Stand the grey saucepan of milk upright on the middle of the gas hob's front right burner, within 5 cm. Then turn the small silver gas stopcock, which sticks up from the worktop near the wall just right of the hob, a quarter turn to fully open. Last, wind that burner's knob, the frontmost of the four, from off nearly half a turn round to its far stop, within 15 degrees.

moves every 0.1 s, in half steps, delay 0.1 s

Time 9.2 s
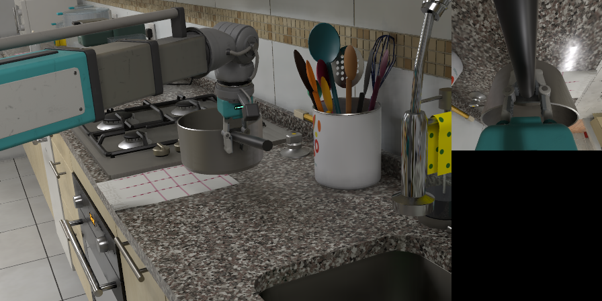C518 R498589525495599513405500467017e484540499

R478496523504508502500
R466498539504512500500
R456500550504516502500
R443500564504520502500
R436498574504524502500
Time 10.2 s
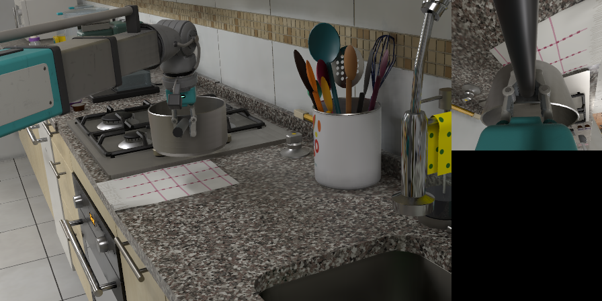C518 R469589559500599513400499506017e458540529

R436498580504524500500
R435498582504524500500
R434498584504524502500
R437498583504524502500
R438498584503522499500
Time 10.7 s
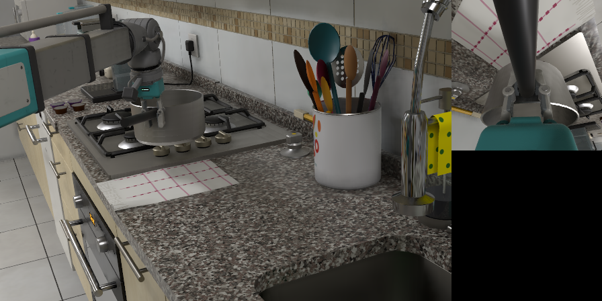C518 R451589582503599513404499530017e442540551

R436498585503522499500
R437498583504524500500
R438498584504524500500
R440498585504522500500
R441498587504522500500
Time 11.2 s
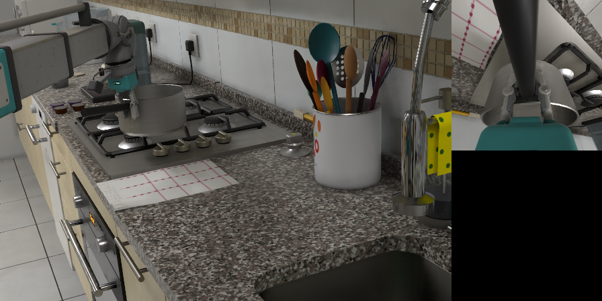C518 R434589605506599512414499551017e426540574

R441498587504524500500
R442498585503524499500
R442498585504522497500
R449498575504518497500
R460498561504516497500
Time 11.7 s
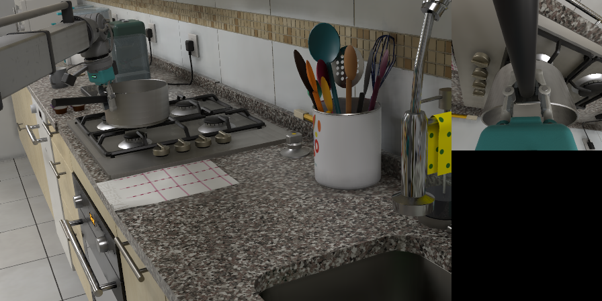C518 R418589629508599510427499568017e411540598

R471496544504512497500
R479496530503508499500
R489496515
hold
R501498498504500495500
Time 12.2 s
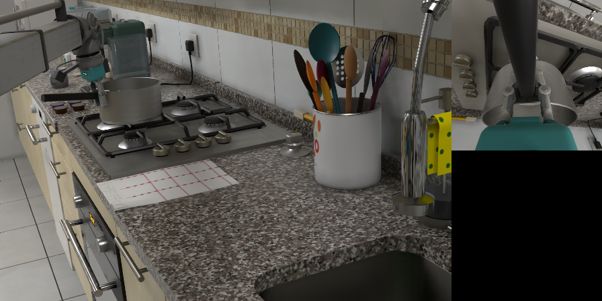C518 R413589636509599509431499573017e407540606

hold
R499496497502500496500
R499496497
hold
R500500500
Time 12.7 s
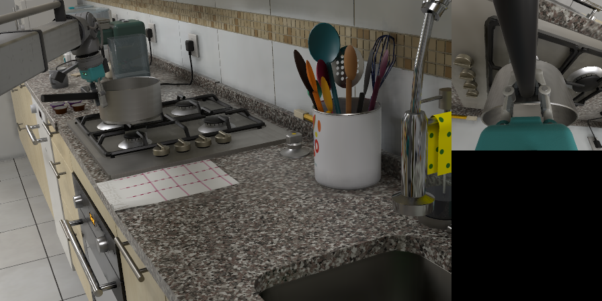C518 R413589636510599509432500573017e407540606

R500508500e497514501
R501522498e498528499
R501534498e498536499
R501534498e498540499
R499520497e498528499
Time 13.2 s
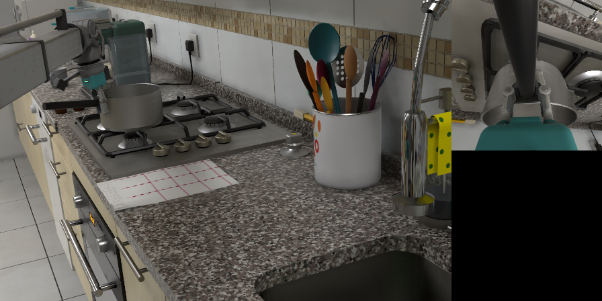C518 R413595636510599509432500573017e407547606

R499504497e497512501
Re499504502
hold
hold
R498504499498500499514
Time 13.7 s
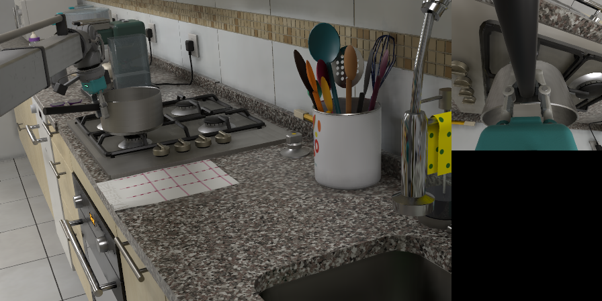C518 R413596636510599510431499573017e406548606

R496504498498500499528
R493502497
R493498492
R494498493
hold
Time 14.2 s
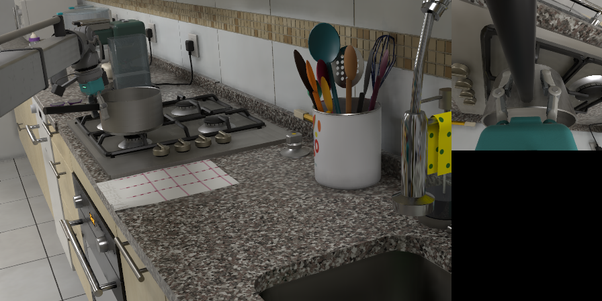C518 R411597635510599510431500573045e405548605

hold
hold
R500494500
R500482500e502482501
R500466500e502468501
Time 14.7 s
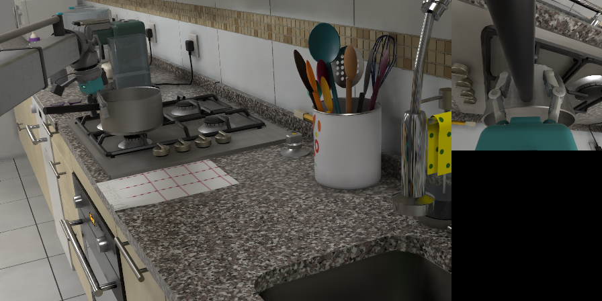C518 R411595635510599509431500573046e405547605

R500452500e500458500
R500446500e501456498
R500446500e501456498
R501452498e503456499
R501466498e502466501
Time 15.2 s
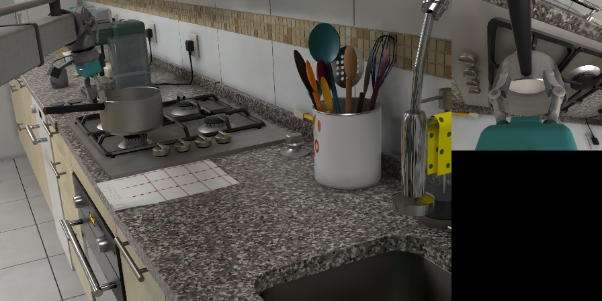C518 R411583635511599510431500573046e405535605

hold
hold
hold
hold
R523498493500502500500
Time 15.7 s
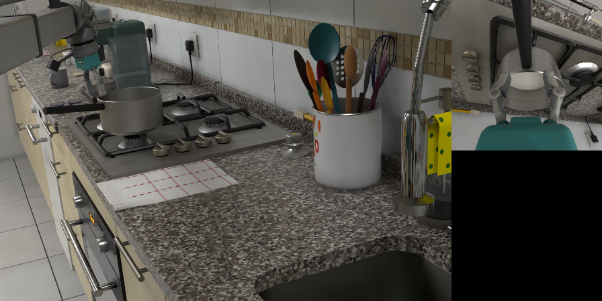C518 R412581635510599509431500573046e405533605

R550500488499504502500
R582500481498508504500
R602500475498510504500
R609500474498508504500
R610500472497508501500
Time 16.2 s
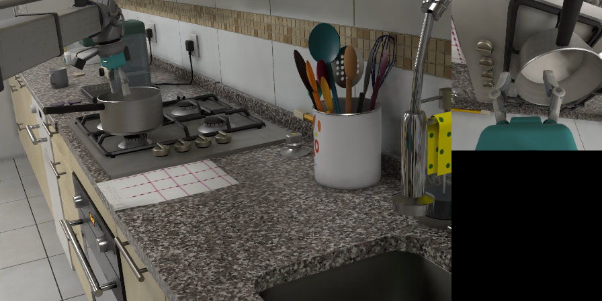C518 R434581630508599508436499577046e426533601

R610500472497510501500
R610500472496510503500
R610500472498510504500
R609500474498508504500
R609500474497508501500
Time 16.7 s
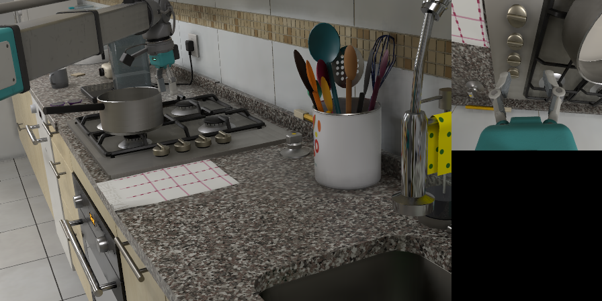C518 R464581622506600505443499582045e454533596

R609500474497510501503
R610500472498510504500
R610500472498508504500
R612500473499508502500
R610500472499510502500
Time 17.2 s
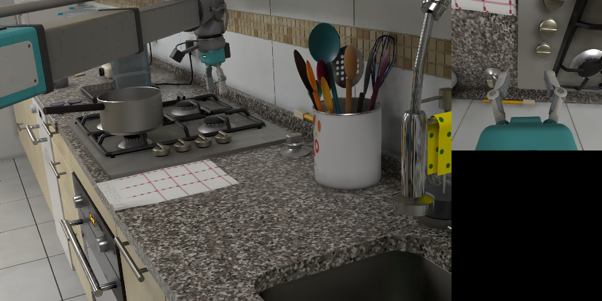C518 R495582615504600503451500587048e483533591

R610500472496510503500
R612500473496510503500
R611500475498510504500
R605498474499508502500
R585498478499506502500
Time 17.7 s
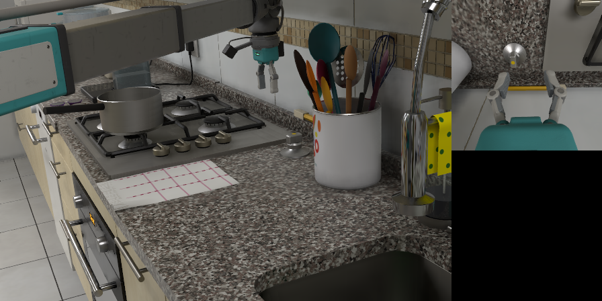C518 R525582608501600501459500591049e512533586

R560500484499506502500
R532500493
hold
hold
hold
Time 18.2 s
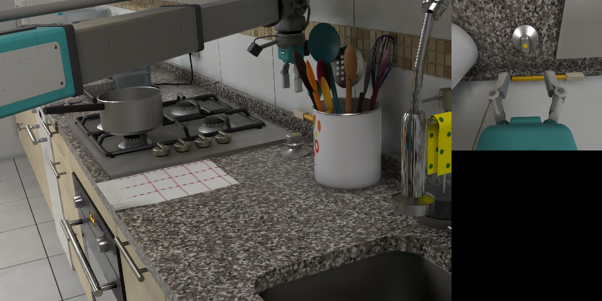C518 R533582606500600500461500592049e520533585

R500500500
R500508500e500508500
R500520500e500520500
R500536500e500534500
R500548500e500542500
R500558500e500546500
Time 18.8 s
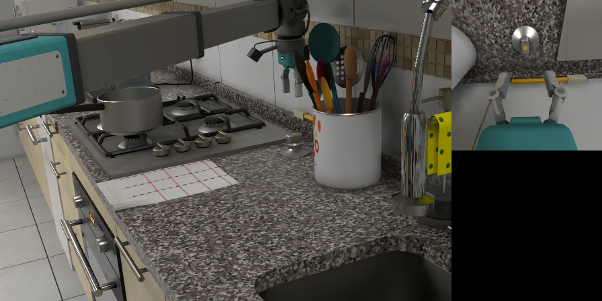C518 R533587606500600500461500592048e520540585

R500556500e500544500
R500556500e500544500
R500554500e500544500
R500556500e500542500
R500556500e500544500
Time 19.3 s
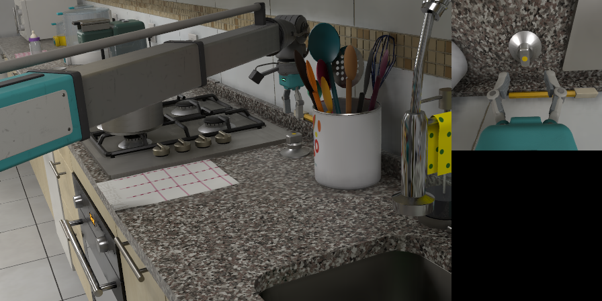C518 R533600606500600500461500592049e520552585

R500556500e500544500
R500550500e500544500
R500538500e500540500
R500522500e500522500
hold
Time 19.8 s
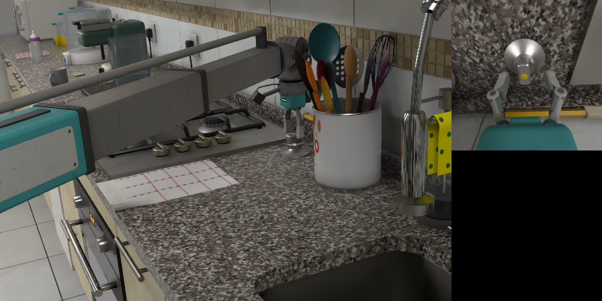C518 R534611606500600500461500592049e520563585

hold
hold
hold
R500498496
R499498493500498500460
